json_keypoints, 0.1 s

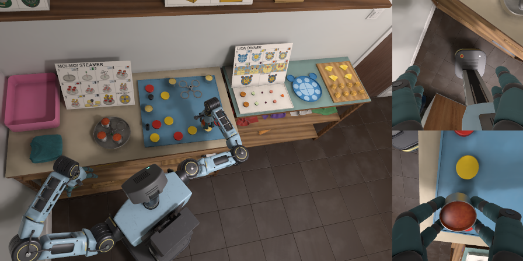R 264 -573 133, -1 -1 -100, 94 -34 0, 36, tips 19 -26 130, 19 27 131, -19 25 130, -19 -24 130. L 328 178 348, 0 0 -100, 0 -100 0, 112, tips 19 66 131, 19 -66 131, -19 -66 131, -19 66 131. Base. Camera -140 132 1607, 24 -38 -89, -65 -74 14
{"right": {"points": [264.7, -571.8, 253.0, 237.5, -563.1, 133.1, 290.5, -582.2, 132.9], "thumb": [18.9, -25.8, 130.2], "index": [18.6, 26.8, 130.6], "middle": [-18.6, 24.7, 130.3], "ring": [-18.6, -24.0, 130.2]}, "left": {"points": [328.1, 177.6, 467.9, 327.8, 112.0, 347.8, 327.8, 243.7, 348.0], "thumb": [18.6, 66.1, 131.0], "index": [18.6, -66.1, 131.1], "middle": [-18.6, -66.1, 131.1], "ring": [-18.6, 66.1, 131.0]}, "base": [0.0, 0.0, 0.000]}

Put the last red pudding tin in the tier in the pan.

{"right": {"points": [315.9, -511.2, 253.0, 294.8, -507.0, 133.1, 335.3, -515.0, 132.8], "thumb": [18.1, -11.0, 126.2], "index": [18.6, 3.0, 122.6], "middle": [-18.6, 4.1, 123.4], "ring": [-18.6, -4.4, 123.3]}, "left": {"points": [328.2, 177.6, 467.9, 328.0, 112.0, 347.8, 327.9, 243.7, 348.1]}, "base": [0.0, 0.1, 0.000]}
